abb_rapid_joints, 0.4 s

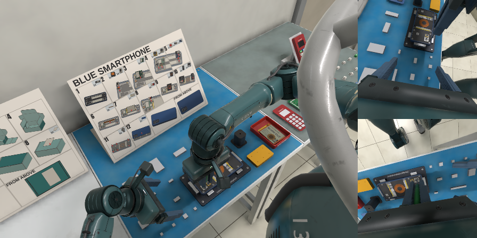R joints 60 33 -77 120 -114 98 98, 343 -88 892, 0 0 -100, 26 97 0, 12. L joints 46 31 -63 97 85 -69 -54, 403 9 867, -16 -62 -76, -97 26 0, 100. Torso joints 423. Base. Camera 151 191 1525, 46 -48 -75, -77 -64 -7
T_ROB_R: MoveAbsJ [59.6,32.7,-77.5,119.9,-114.3,98.4,97.7], vmax, fine, tool0;
T_ROB_R: g_MoveTo 12.2;
T_ROB_L: MoveAbsJ [45.7,31.4,-62.6,97.2,85.3,-69.4,-54.5], vmax, fine, tool0;
T_ROB_L: g_MoveTo 99.9;
Set_torso [423.4];
Set_base [0.0,0.0,0.0];

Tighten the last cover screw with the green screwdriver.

T_ROB_R: MoveAbsJ [64.9,35.5,-83.2,121.5,-111.7,93.8,46.4], vmax, fine, tool0;
T_ROB_R: g_MoveTo 0.0;
Set_base [0.1,0.0,0.0];
